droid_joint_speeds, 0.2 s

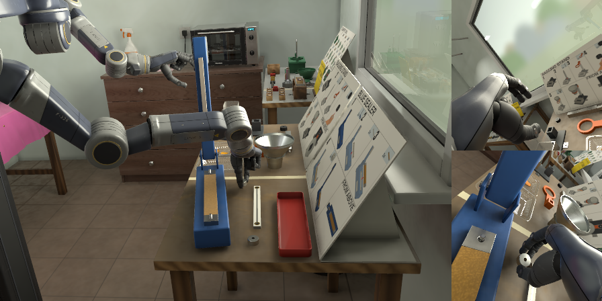R joints -23 48 16 39 22 -70 -69, 584 55 32, -1 0 -100, 27 96 0, 18, tips 16 31 124, 24 64 126, 6 65 125, -10 42 56, -22 42 51. L joints 93 99 -130 129 -37 -56 129, 452 379 273, 68 18 -71, -68 -18 -71, 48, tips 15 -15 124, 24 -78 125, 6 -79 125, -10 -40 66, -21 -39 59. Torso joints 635. Base. Camera 511 -1008 554, 3 93 -37, 100 -6 -7

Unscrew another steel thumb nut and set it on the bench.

[0.03, 0.01, 0.01, -0.22, 0.03, 0.17, -0.11, 0.97, -0.004, -0.007, 0.003, 0.001, 0.004, 0.006, 0.000, 0.000, 0.000, 0.002, 0.006, -0.004, 0.000, 0.000, 0.000, 0.00, 0.00, 0.00, 0.00, 0.00, 0.00, 0.00, 0.50, 0.000, 0.000, 0.000, 0.000, 0.000, 0.000, 0.000, 0.000, 0.000, 0.000, 0.000, 0.000, 0.000, 0.000, 0.000, 0.000, 0.000, 0.000, 0.00]
